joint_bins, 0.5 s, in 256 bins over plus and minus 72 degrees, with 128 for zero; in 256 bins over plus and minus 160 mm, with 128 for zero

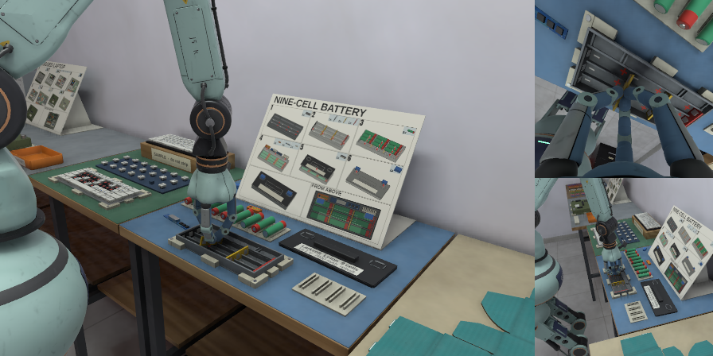R joints 12 28 133 32 11 44, 325 -57 36, 3 7 -100, 4 -100 -7, 1, tips 0 -10 147, 6 5 146, -6 5 146. Torso joints 274. Base. Camera -168 -658 442, 69 63 -34, 68 -73 2

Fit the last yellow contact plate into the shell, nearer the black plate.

128 128 127 127 128 129 0 128 128 128 128 128 128 128 128 128 128 128 128 128
